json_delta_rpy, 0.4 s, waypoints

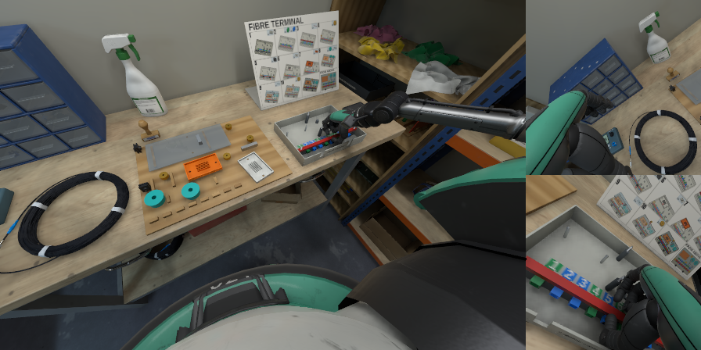R 470 -404 925, 4 2 -100, 99 13 4, 9, tips 18 30 107, 18 64 107, 7 44 73, -10 40 65, -21 39 59. L 362 378 1301, 0 -1 -100, -99 -16 0, 96, tips 15 12 123, 21 -106 124, 4 -106 125, -13 -107 122, -28 -104 102. Base. Head -18 52. Camera 96 -23 1364, 54 -19 -82, -30 -95 2

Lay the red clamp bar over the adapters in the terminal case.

{"right": {"position": {"x": -3.6, "y": -1.0, "z": 16.7}, "rotation": {"roll": 0.1, "pitch": -0.5, "yaw": 0.2}, "grip": 0.17, "thumb": {"thumb_x": -0.7, "thumb_y": -4.7, "thumb_z": 0.9}, "index": {"index_x": -0.7, "index_y": 4.1, "index_z": 0.8}, "middle": {"middle_x": 0.0, "middle_y": 0.1, "middle_z": 0.3}, "ring": {"ring_x": 0.0, "ring_y": 0.1, "ring_z": 0.3}, "little": {"little_x": 0.0, "little_y": 0.0, "little_z": 1.0}}, "left": {"position": {"x": -1.4, "y": -0.1, "z": 0.5}, "rotation": {"roll": 0.0, "pitch": -0.1, "yaw": 0.0}}, "base": {"forward": -0.1, "left": 0.0, "turn_left": 0.0}}
